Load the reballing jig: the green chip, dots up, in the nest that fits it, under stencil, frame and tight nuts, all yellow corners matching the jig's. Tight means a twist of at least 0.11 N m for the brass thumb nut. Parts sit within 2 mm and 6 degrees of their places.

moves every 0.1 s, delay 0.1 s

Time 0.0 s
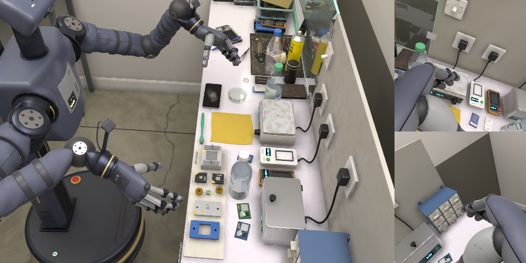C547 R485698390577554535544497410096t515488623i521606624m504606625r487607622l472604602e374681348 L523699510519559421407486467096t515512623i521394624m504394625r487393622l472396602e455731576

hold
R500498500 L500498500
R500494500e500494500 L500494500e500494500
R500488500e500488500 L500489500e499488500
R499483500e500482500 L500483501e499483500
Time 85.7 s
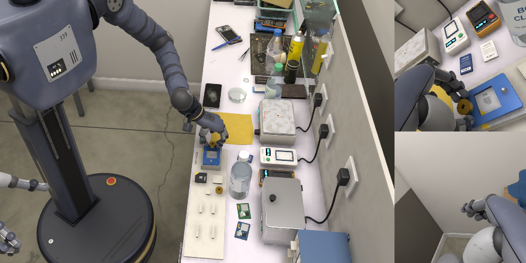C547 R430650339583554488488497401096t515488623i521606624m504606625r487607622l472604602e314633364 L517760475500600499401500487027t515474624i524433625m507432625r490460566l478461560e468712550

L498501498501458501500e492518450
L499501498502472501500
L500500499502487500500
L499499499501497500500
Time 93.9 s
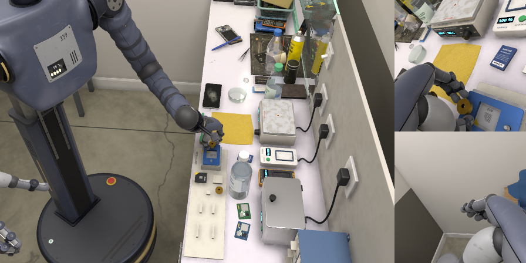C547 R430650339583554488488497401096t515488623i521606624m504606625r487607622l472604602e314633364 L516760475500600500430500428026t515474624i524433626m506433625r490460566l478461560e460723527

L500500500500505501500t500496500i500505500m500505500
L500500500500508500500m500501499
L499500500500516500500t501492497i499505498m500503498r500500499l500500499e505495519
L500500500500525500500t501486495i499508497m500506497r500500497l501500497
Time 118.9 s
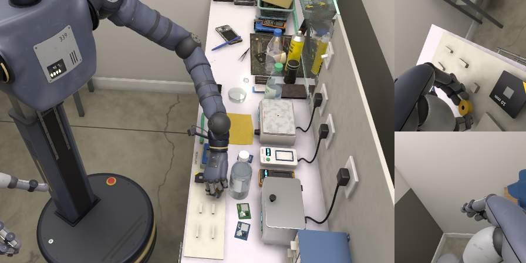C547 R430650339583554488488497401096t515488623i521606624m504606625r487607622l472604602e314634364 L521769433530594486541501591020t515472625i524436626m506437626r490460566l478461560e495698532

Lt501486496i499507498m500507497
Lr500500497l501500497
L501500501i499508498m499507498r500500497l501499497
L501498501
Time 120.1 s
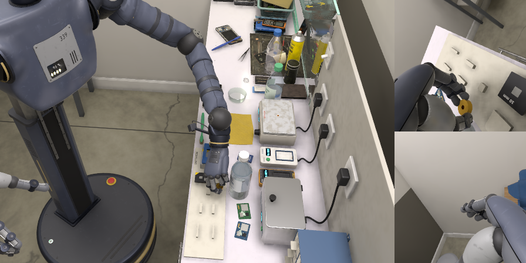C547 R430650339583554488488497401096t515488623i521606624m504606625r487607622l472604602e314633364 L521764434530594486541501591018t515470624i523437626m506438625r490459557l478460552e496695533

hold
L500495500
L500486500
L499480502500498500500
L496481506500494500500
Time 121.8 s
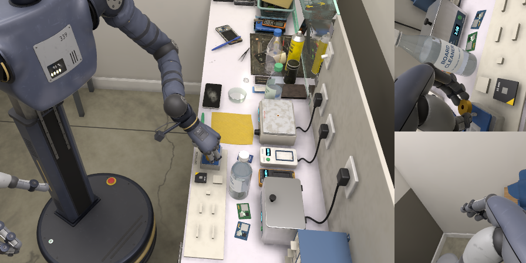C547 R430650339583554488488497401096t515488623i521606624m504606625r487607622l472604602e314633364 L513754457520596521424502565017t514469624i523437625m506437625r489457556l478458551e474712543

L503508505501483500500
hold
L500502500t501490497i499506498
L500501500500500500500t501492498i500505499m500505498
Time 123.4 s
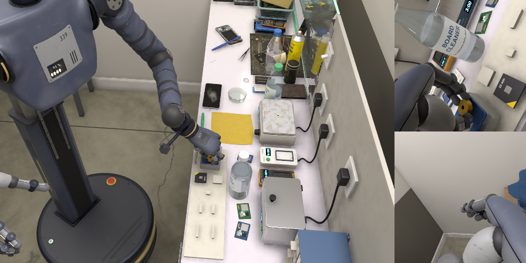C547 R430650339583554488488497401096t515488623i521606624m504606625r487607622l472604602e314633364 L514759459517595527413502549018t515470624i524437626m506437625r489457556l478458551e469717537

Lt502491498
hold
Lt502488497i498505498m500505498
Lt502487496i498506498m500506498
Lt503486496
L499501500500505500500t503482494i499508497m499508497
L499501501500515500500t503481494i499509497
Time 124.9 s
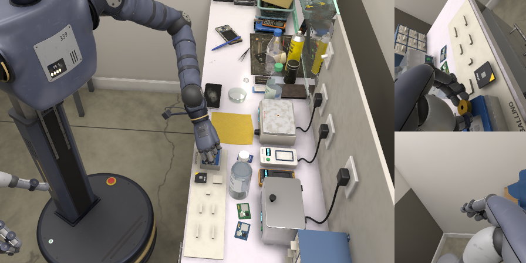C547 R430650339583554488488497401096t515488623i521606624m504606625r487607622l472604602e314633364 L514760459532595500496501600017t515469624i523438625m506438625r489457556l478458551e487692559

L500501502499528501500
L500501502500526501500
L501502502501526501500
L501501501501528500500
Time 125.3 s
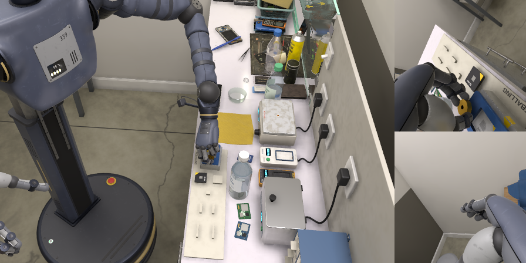C547 R430650339583554488487497401096t515488623i521606624m504606625r487607622l472604602e314633364 L514760459529595486537502593016t515469624i524438625m506438625r489457556l478458551e496679557

L501501501500531500500e500513488
L501501501499534501500
L501501501500540501500t500482494i498510497
L502501501501546500500
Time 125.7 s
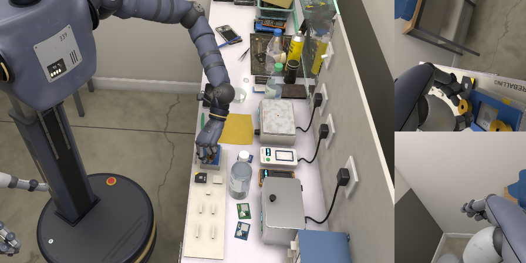C547 R430650339583554488488497401096t515488623i521606624m504606625r487607622l472604602e314633364 L514760460520595475574502568016t516469624i524437625m506438625r489457556l478458551e498682552

L502501501501548500500
L502501500501548501500
L502501499501547501500e512500447
L502501499501546500500
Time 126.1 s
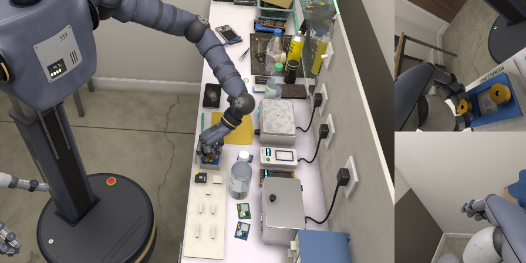C547 R430650339583554488487497401096t515488623i521606624m504606625r487607622l472604602e314633364 L515760460500595468600502506016t516469624i523437625m506438625r489457556l478458551e503685535

L502501499501539500500e506494457
L501501499501530500500
L500500500501517499500
hold
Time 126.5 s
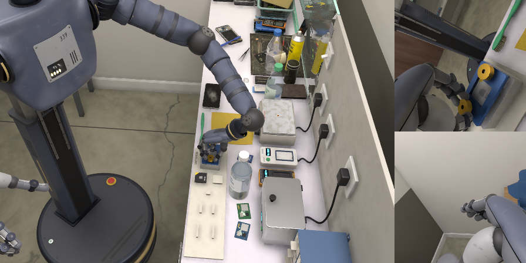C547 R430650339583554488488497401096t515488623i521606624m504606625r487607622l472604602e314633364 L515760459482595473587502451016t516469624i523437625m506438625r489457556l478458551e506683517

hold
Lt499488497i499507498m501505498
Lt499489497
L500501500501499500500t499494498i500503499m500502499
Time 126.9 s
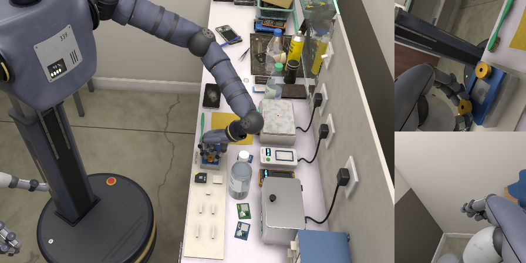C547 R430650339583554488488497401096t515488623i521606624m504606625r487607622l472604602e314633364 L515760459482595474585502447017t515469624i523437625m506438625r489457556l478458551e506683516

L500501500500497500500t501499500i500499500m499500500
L499501500500491500500t501501500i500498500m499499500
L499501500501483500500t501502500i500497500m500498500
L499501501502470499500t501502500i500497500m500497500e499500528
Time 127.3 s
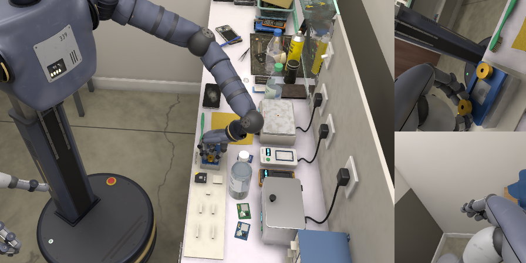C547 R430650339583554488488497401096t515488623i521606624m504606625r487607622l472604602e314633364 L515760459483595474588502452020t515471624i523436625m506437625r489457556l478458551e506684517

L498500501503456499500
L497499501504448499500
L497499500503445500500t500501500m500498500r500502504l500501504e490497551
L498499499503445501500t499501500r500501504l500501503
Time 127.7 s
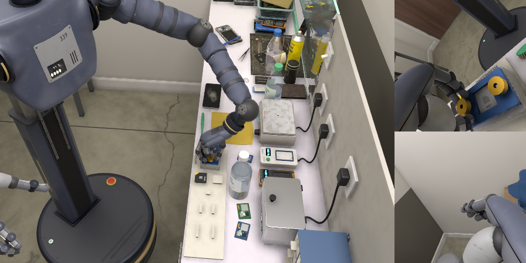C547 R430650339583554488488497401096t515488623i521606624m504606625r487607622l472604602e314633364 L515760459501597474600502509024t516473624i523433625m506434625r489457556l478458551e504684533

L499499498503445502500r500502507l501502506
L499499498502450502500l501500503
L499499499501459501500m501500500r500500504l500500503e496488523
L499499499500466501500r500500502l500500502
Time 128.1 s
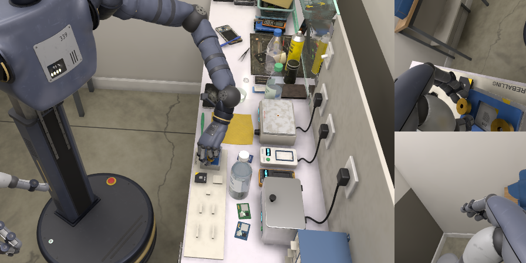C547 R430650339583554488488497401096t515488623i521606624m504606625r487607622l472604602e314633364 L515760459515598486564501577026t515474624i523433625m506432626r490460563l478460557e499681550

L499499498500468502500r500500502e494498512
L498500499500468503500e487511512
L498499498500468502500l501500501e480523511
L499499498500468502500e474532509
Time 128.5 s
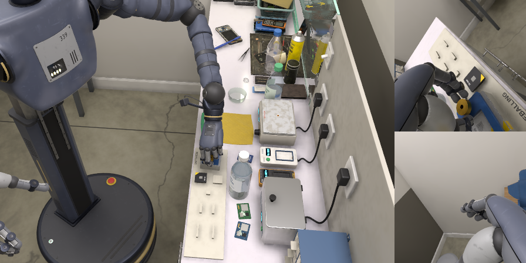C547 R430650339583554488488497401096t515488623i521606624m504606625r487607622l472604602e314633364 L514760459517598495519501598026t515474624i523433625m507432625r490460565l478460558e497681555

L501500499500463502500e468540504
L502501500500456503500
L502500500500450503500
L502499499499447502500
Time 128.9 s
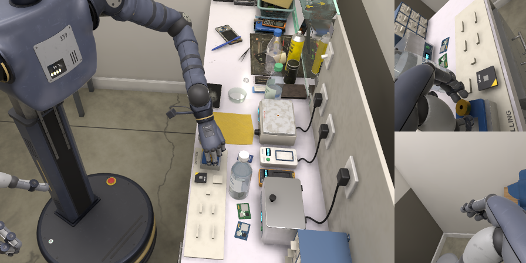C547 R430650339583554488488497401096t515488623i521606624m504606625r487607622l472604602e314633364 L514760459513599504465501594026t515474624i523433625m507432625r490460566l479460559e484696557

L502500499498445502500
L501500500498444502500
L500501500498444502500
L500501500497445501500e473528447
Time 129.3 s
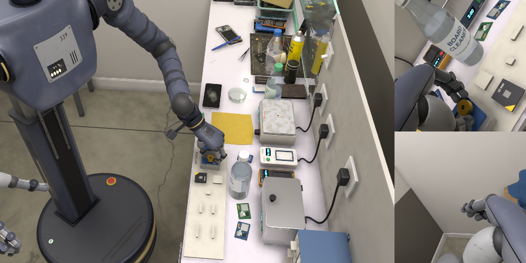C547 R430650339583554488488497401096t515488623i521606624m504606625r487607622l472604602e314633364 L515760459504600507409501540026t515474624i523433625m507432625r490460566l479460559e470714545

L499501500497445500500
L499500500498445500500e482513443
L498501499498451500500e492506450
L499500499499462499500
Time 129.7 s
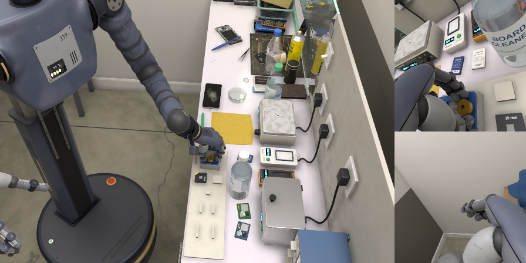C547 R430650339583554488488497401096t515488623i521606624m504606625r487607622l472604602e314633364 L515760459499600502408500461026t515474624i523433625m507432625r490460566l479460559e459724522

L499500500500475500500
hold
hold
L500500500500500500500
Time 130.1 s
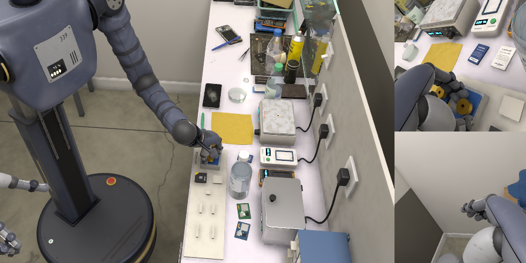C547 R430650339583554488488497401096t515488623i521606624m504606625r487607622l472604602e314633364 L514760459500600500430500428026t515474624i523433625m507432625r490460566l479460559e458724511

hold
hold
L500500499500501500500t500496500i500505500m500505500
L500500500500502500500
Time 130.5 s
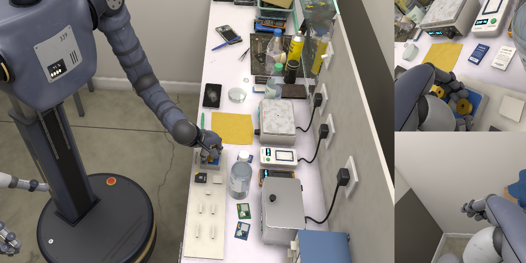C547 R430650339583554488488497401096t515488623i521606624m504606625r487607622l472604602e314633364 L514760459500600500430500428026t515474624i523433625m507433625r490460566l479460559e458724511

L500500500500504500500t500496500i500505500m500506500
L500500500500508500500i500501500m500502499
L499500500500516500500t500493498i500504499m499504498
L499500500500526500500t501486496i499507498m499507497r500500497l500500498
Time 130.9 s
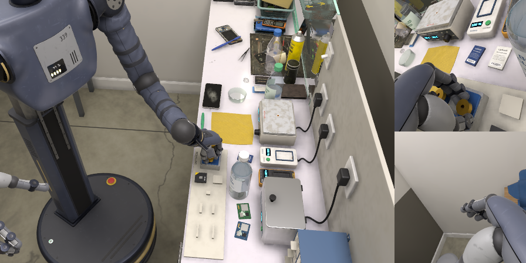C547 R430650339583554488488497401096t515488623i521606624m504606625r487607622l472604602e314633364 L515760459500600500424500435019t515471624i524437626m507436626r490460566l479460559e458724513

L500500501500539500500t501482494i498510497m499510496e512493545
L501500501500550500500m500510496r500500497l501500497
L500500501499556500500t501482494i499510497m500511496r500500497
L500500501499557500500i499509497m500510496l501499498e527471560
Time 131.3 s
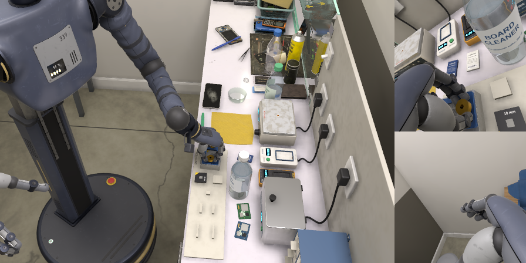C547 R430650339583554488488497401096t515488623i521606624m504606625r487607622l472604602e314633364 L515760459500600501400500492016t516469624i523438625m506437625r490460562l479460556e462721530

L500500500499557500500t500482494r500500497l500500498
L500500500500557501500t500483494l500500498
L500500500499553501500t500484495i499508498r500499497l500500498
L500500500499549501500m500509496l500499498
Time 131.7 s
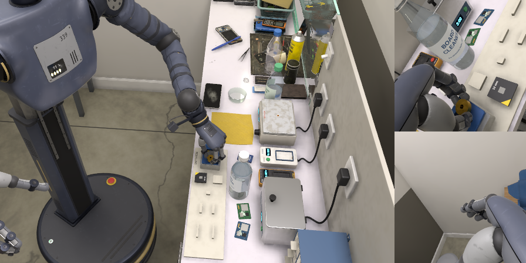C547 R430650339583554488488497401096t515488623i521606624m504606625r487607622l472604602e314633364 L514760459500600501428499569016t515469624i524439625m506437625r490460559l479460554e475707552

L500500500499545501500r500499498l500499498e535459508
L500500501499540501500t501485496i498506498m500509497r500499498
L501500501499537501500t501486496m500508497l500499499
L501500501500537500500t501487496i499505498r500499499
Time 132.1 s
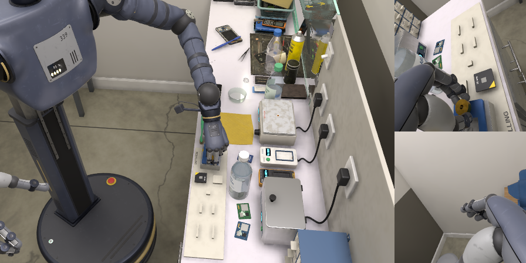C547 R430650339583554488488497401096t515488623i521606624m504606625r487607622l472604602e314633364 L514760459500600501484499599016t515469624i524439626m506437626r490459557l478459552e489691556

L501500500500538500500t501488496r500498499
L501500500499539501500m500507497
L501500500500544501500m500508497
L501500500500551500500t500486496i498507498
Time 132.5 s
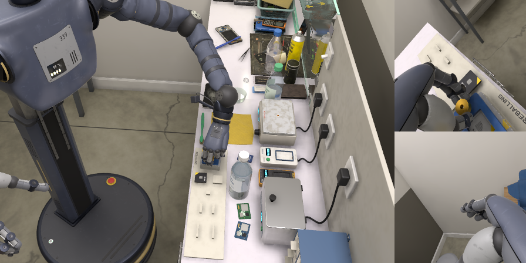C547 R430650339583554488488497401096t515488623i521606624m504606625r487607622l472604602e314633364 L515760459500600500540500592016t516469624i524438625m506437625r490457556l478458551e495688550

L500500499500556500500t500485495i498508497m500510496
L500500499500557500500t500484495
L500500499500558500500
L500500499501558500500t500483495e511490447
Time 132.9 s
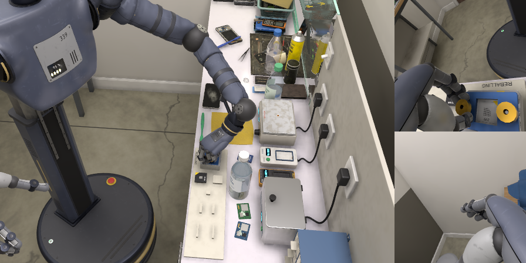C547 R430650339583554488487497401096t515488623i521606624m504606625r487607622l472604602e314633364 L515760459500600499594500534016t516469624i523439625m507437625r490457556l478458551e501690531

L500499499501550500500t500482494
L500499499501538500500
L500499499501523499500
L500499499500510499500
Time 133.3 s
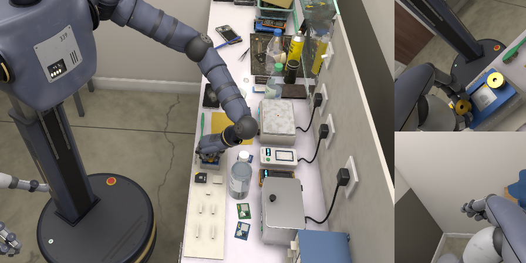C547 R430650339583554488488497401096t515488623i521606624m504606625r487607622l472604602e314633364 L515760459499600500595501469016t516469624i524439625m507438625r490457556l478458551e504687513

hold
Lt498488497i499505499m499506498
hold
hold
L500500499500498500500t499492498i499504499m500505498
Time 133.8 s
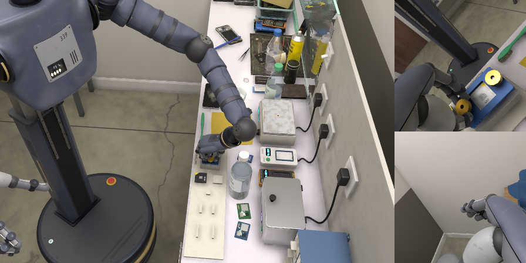C547 R430650339583554488488497401096t515488623i521606624m504606625r487607622l472604602e314633364 L515760459500600500594500465017t516469624i524438625m506437626r490457556l478458551e504686512

L500500499500495500500t500498499i500501499m500502499
L500500500500488500500t500501500i500499500m500499500
L499500500500478500500t500502500i500498500m500498500
L500500500500463500500t500503500i500497500m500497500e499502529
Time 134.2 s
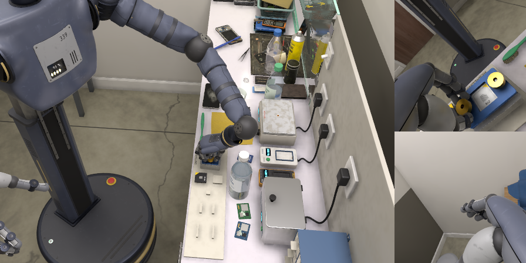C547 R430650339583554488488497401096t515488623i521606624m504606625r487607622l472604602e314633364 L515760459500600500597500477020t516471624i524437626m506436626r490457556l478458551e504687513

L500501501500450500500t500503500i500497500m500497500
L500500502500443500500
L499500502500442500500i500498500m500498500r500501502l500501501e489501555
L500500502500442500500r500504504l501502505
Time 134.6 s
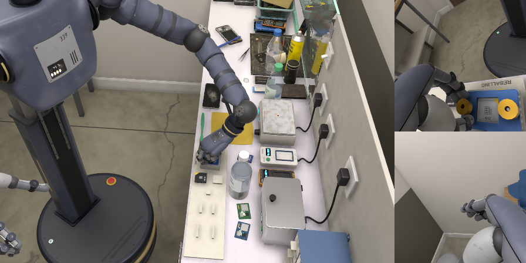C547 R430650339583554488488497401096t515488623i521606624m504606625r487607622l472604602e314633364 L515760459500600500587500549026t515474624i524433626m506433626r490457556l478458551e502689529

L500500501499443500500r500501505l500501503
L499500500499449500500m500500499r500501503l501502503
L499499500499456500500r500499504l501502503
L499500500500460500500e486503523
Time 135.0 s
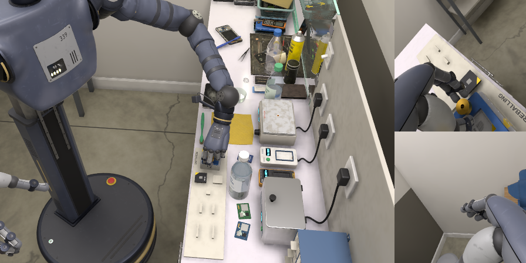C547 R430650339583554488488497401096t515488623i521606624m504606625r487607622l472604602e314633364 L515760459500600501526499596027t515474624i524432626m506432625r490459561l478461555e496687549

L498500500500461500500r500499503e476518518
L499500500500461499500r500500502l500500501e472525513
L499501500500460499500l500500501
L500501500500456499500
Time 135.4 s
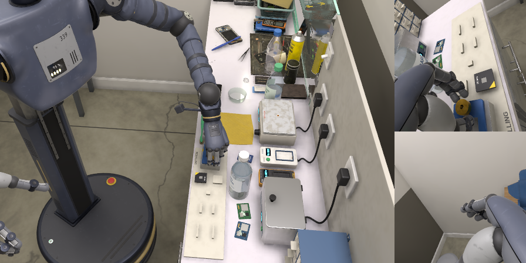C547 R430650339583554488488497401096t515488623i521606624m504606625r487607622l472604602e314633364 L514760459499600500469499595027t515474624i524432626m506432625r490459564l479462558e488692556

L500500500500451499500r500501501l500499501
L501500500501447499500
L501500500501443499500l500499501
L500500500501441499500
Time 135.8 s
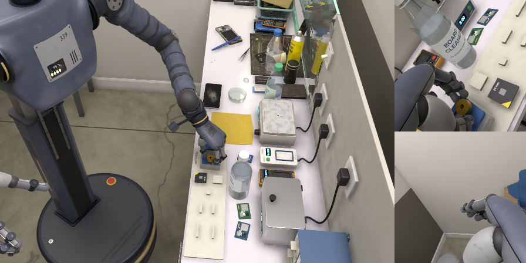C547 R430650339583554488488497401096t515488623i521606624m504606625r487607622l472604602e314633364 L515760459499600499413500550027t515474624i524432626m506432625r490460566l479461559e474708552

L500501500501441500500
L499501500502442500500e476525435
L499500499502443500500
L499500499502452500500
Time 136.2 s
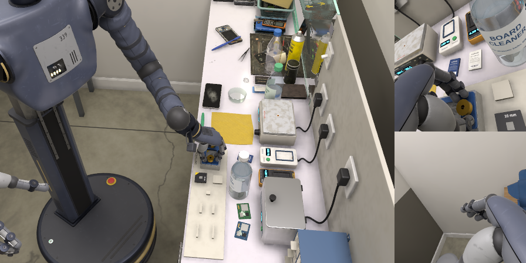C547 R430650339583554488487497401096t515488623i521606624m504606625r487607622l472604602e314633364 L515760459500600499406500466027t515474624i524432626m506432625r490460566l478461560e460723529

L498500499502464501500
L498500500501479501500
L499500500501492500500
hold
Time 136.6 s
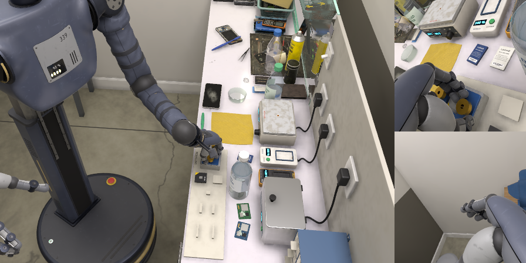C547 R430650339583554488488497401096t515488623i521606624m504606625r487607622l472604602e314633364 L514760459500600499430499428027t515474624i524432626m506432625r490460566l478461560e456725510

hold
L500500500500501500500t500498500i500503500m500502500
L500500500500503500500t500495500i500506500m500504500
L500500500500505500500
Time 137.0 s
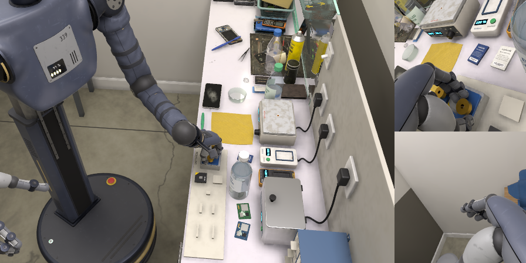C547 R430650339583554488488497401096t515488623i521606624m504606625r487607622l472604602e314633364 L514760459500600500430500429025t516473624i524434626m506433625r490460566l478461560e456725510

L500500500500507500500t499496500i500504500m500504500e504499510
L500500500500515500500t500500499i499502499m501500500
L500500500500526500500t500494498i499505498m500502499l500500499
L500500501500540500500t501488496i499507498m500504498r500500497l501500497
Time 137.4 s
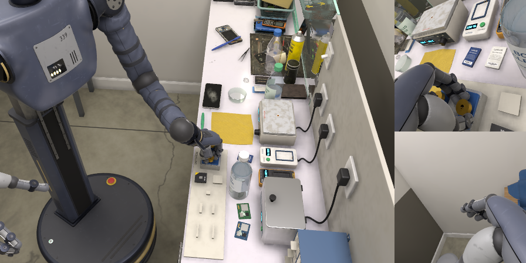C547 R430650339583554488488497401096t515488623i521606624m504606625r487607622l472604602e314633364 L515760459500600500418500443019t515471624i524437626m506435625r490460566l478461560e457724514

L500500501500551500500t501487496m500506497e516488558
L500500501500556501500t500485496i499507498m500506498r500500497l501499497
L500500501499557501500t500484495m500507497r500500497l501500498
L500500501499557500500t500482494i498508497m500508497l500500498e533464554
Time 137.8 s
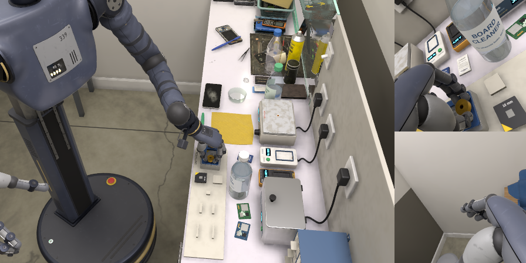C547 R430650339583554488488497401096t515488623i521606624m504606625r487607622l472604602e314633364 L514760459500600501401500514016t516469624i524439625m506436624r490460562l479460556e463720536

L500500501499556500500r500500497l500500498
L500500501499553501500l500500498
L500500501499550501500m499508497r499499497l500499498
L501500500499545501500
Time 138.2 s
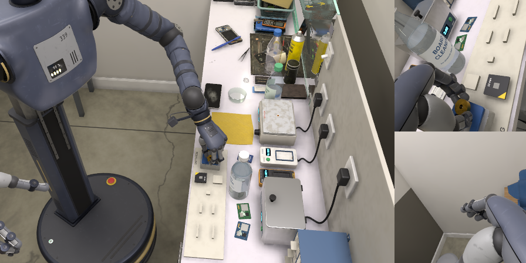C547 R430650339583554488488497401096t515488623i521606624m504606625r487607622l472604602e314633364 L514761459500600501442499581016t516468623i523439625m506436624r491460559l479460553e478703555

L501499500499540501500e531466499
L502499501499537501500r500499498l500499498
L502500501499536500500
L502500500499538500500
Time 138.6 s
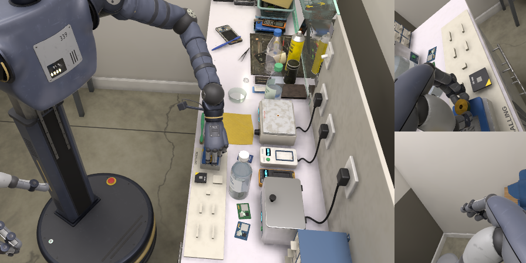C547 R430650339583554488488497401096t515488623i521606624m504606625r487607622l472604602e314633364 L514761459500600501498499600016t516468623i523439625m506436624r490459557l478459551e491689555

L502499499500539500500t500484495r500498499
L502500499500544501500
L501500499500551501500
L501500499500556500500
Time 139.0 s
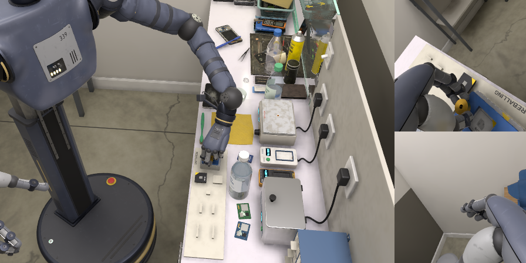C547 R430650339583554488488497401096t515488623i521606624m504606625r487607622l472604602e314633364 L515761460500600500556500583016t516468624i523439625m506436624r490457555l478458551e496689546

L501500498500557500500
L500500498501557500500
L500500498501558500500e512490446
L500499498501551500500
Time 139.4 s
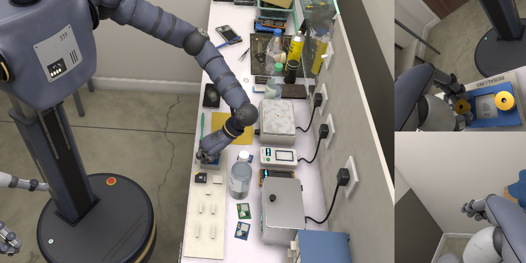C547 R430650339583554488487497401096t515488623i521606624m504606625r487607622l472604602e314633364 L515761459500600499599500513016t517468624i523439625m506437624r490457555l478458551e501690526

L500499498501538500500t498483494i499508498
L500499498501523500500
L499499499501510500500
L499499499501503500500
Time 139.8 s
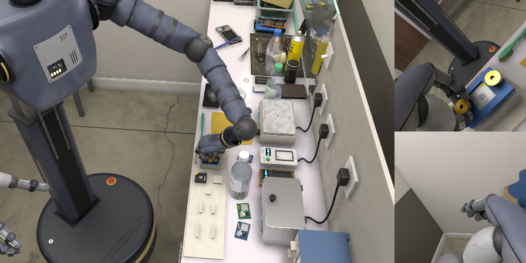C547 R430650339583554488488497401096t515488623i521606624m504606625r487607622l472604602e314633364 L515761459500600499594500466016t516468624i524439625m506437624r490457555l478458551e504687512

hold
Lt499484495i499507498
L499499498501499499500t499492498i500503499m500504499
L499500498500497499500t500501500i499500500m500499500
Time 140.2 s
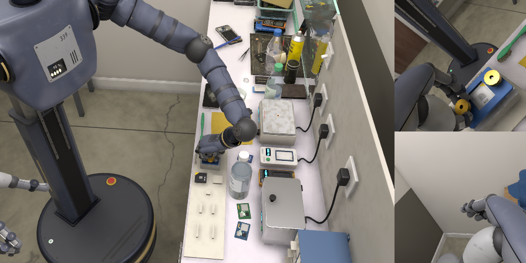C547 R430650339583554488488497401096t515488623i521606624m504606625r487607622l472604602e314633364 L515761459499600500593500465016t516469624i524439625m506437624r490457555l478458551e504687512

L499500499500490500500t500502500i500498500m500498500
L500500499500482500500t500502500i500497500m500497500
L500500499500469500500t500502500
L500500500500454500500m500499500e497504537
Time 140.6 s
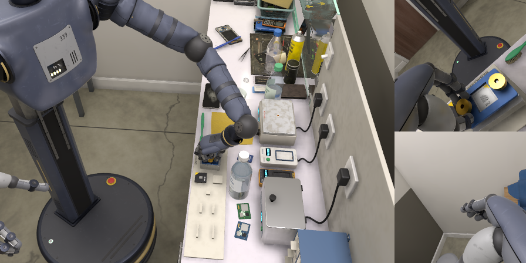C547 R430650339583554488488497401096t515488623i521606624m504606625r487607622l472604602e314633364 L515761459500600500599500484022t516471624i524436625m506434625r490457555l478458551e504687514

L500500501500445500500
L500500502500442500500m500501500
L499500502500442500500
L500499501500442500500t499501500i500497500m500499500r500502504l500501503e487495552
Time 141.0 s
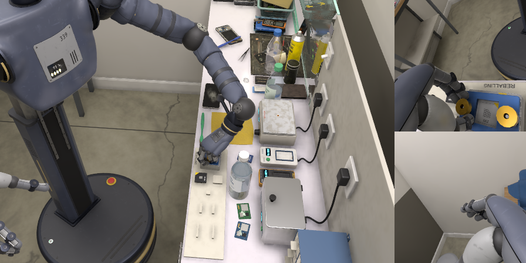C547 R430650339583554488488497401096t515488623i521606624m504606625r487607622l472604602e314633364 L515761459500600501580499560023t516473624i524435625m506434625r490457555l478458551e501690532

L500499500499446500500m500499500
L499499500499454500500
L499500500499459500500m501499500r500502504l501501504e486500525
L499500499499461499500t500501500r500502504l500500503e481510519
